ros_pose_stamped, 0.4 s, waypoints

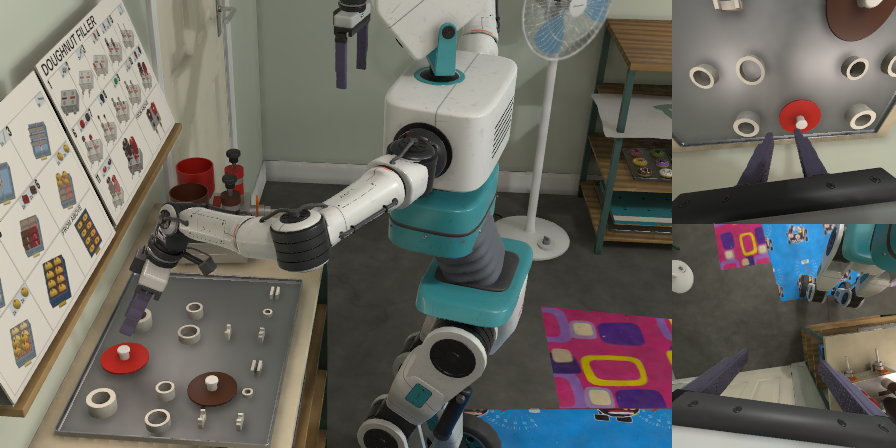R 381 -336 298, 0 0 -100, 0 100 0, 128. L 520 492 74, 42 16 -89, -38 93 -1, 38. Base. Camera -351 1618 1128, 31 -79 -52, -93 -37 1
right_pose: {position: {x: 0.3815, y: -0.3356, z: 0.2976}, orientation: {x: 0.000, y: 1.000, z: 0.000, w: 0.000}}
right_gripper: {position: 0.1280}
left_pose: {position: {x: 0.5200, y: 0.4916, z: 0.0741}, orientation: {x: -0.188, y: 0.954, z: 0.040, w: 0.228}}
left_gripper: {position: 0.0377}
base: {forward: 0.0000, left: 0.0000, turn_left: 0.000}

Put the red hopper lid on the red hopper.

right_pose: {position: {x: 0.3815, y: -0.3357, z: 0.2975}, orientation: {x: 0.000, y: 1.000, z: 0.000, w: 0.000}}
left_pose: {position: {x: 0.5168, y: 0.5295, z: 0.0598}, orientation: {x: -0.201, y: 0.955, z: 0.045, w: 0.214}}
